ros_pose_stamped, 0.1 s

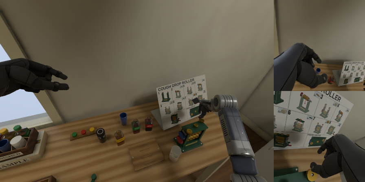R 627 -356 179, 0 0 -100, 98 -19 0, 16, tips 21 26 124, 16 72 126, 7 43 74, -10 40 65, -21 39 60. L 379 206 572, 41 -71 -57, -87 -50 0, 19, tips 15 -23 124, 15 -70 126, 6 -44 74, -10 -40 66, -21 -39 59. Base. Camera 121 6 753, 78 3 -63, 4 -100 0
right_pose: {position: {x: 0.6266, y: -0.3557, z: 0.1793}, orientation: {x: -0.772, y: -0.636, z: 0.001, w: 0.001}}
right_gripper: {position: 0.0161}
right_thumb: {thumb_x: 0.0208, thumb_y: 0.0265, thumb_z: 0.1236}
right_index: {index_x: 0.0156, index_y: 0.0720, index_z: 0.1255}
right_middle: {middle_x: 0.0065, middle_y: 0.0430, middle_z: 0.0737}
right_ring: {ring_x: -0.0095, ring_y: 0.0401, ring_z: 0.0655}
right_little: {little_x: -0.0213, little_y: 0.0389, little_z: 0.0595}
left_pose: {position: {x: 0.3792, y: 0.2059, z: 0.5715}, orientation: {x: 0.769, y: -0.443, z: 0.399, w: 0.232}}
left_gripper: {position: 0.0192}
left_thumb: {thumb_x: 0.0149, thumb_y: -0.0228, thumb_z: 0.1242}
left_index: {index_x: 0.0153, index_y: -0.0704, index_z: 0.1257}
left_middle: {middle_x: 0.0062, middle_y: -0.0436, middle_z: 0.0739}
left_ring: {ring_x: -0.0100, ring_y: -0.0403, ring_z: 0.0661}
left_little: {little_x: -0.0212, little_y: -0.0395, little_z: 0.0591}
base: {forward: 0.0000, left: 0.0000, turn_left: 0.000}

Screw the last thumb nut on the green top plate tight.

right_pose: {position: {x: 0.6084, y: -0.3682, z: 0.1786}, orientation: {x: -0.772, y: -0.636, z: 0.001, w: 0.001}}
right_gripper: {position: 0.0185}
right_thumb: {thumb_x: 0.0125, thumb_y: 0.0245, thumb_z: 0.1236}
right_index: {index_x: 0.0156, index_y: 0.0727, index_z: 0.1255}
right_middle: {middle_x: 0.0065, middle_y: 0.0432, middle_z: 0.0733}
right_ring: {ring_x: -0.0096, ring_y: 0.0401, ring_z: 0.0656}
right_little: {little_x: -0.0210, little_y: 0.0389, little_z: 0.0593}
left_pose: {position: {x: 0.3783, y: 0.2040, z: 0.5720}, orientation: {x: 0.768, y: -0.444, z: 0.399, w: 0.231}}
left_gripper: {position: 0.0186}
left_thumb: {thumb_x: 0.0154, thumb_y: -0.0231, thumb_z: 0.1250}
left_index: {index_x: 0.0153, index_y: -0.0701, index_z: 0.1256}
left_middle: {middle_x: 0.0060, middle_y: -0.0431, middle_z: 0.0741}
left_ring: {ring_x: -0.0101, ring_y: -0.0403, ring_z: 0.0655}
left_little: {little_x: -0.0209, little_y: -0.0395, little_z: 0.0592}
